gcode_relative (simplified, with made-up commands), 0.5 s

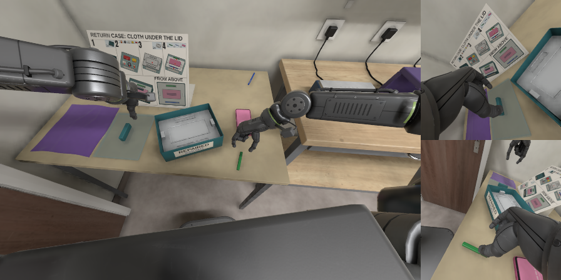R 363 -149 913, -30 14 -94, 42 91 0, 28, tips 13 12 105, 12 67 106, 5 37 63, -9 34 55, -18 33 50. L 467 175 1026, 2 18 -98, -100 -4 -3, 27, tips 12 -12 104, 12 -66 105, 5 -36 62, -9 -34 55, -18 -33 50. Base. Camera 123 -9 1349, 54 -7 -84, -12 -99 0

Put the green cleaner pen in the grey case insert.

T1 G91 G1 X-3.7 Y-1.9 Z-24.8 A0.1 B0.3 C0.8 S27.5
T2 G91 G1 X0.1 Y-0.3 Z0.0 A0.0 B0.0 C0.0 S26.8
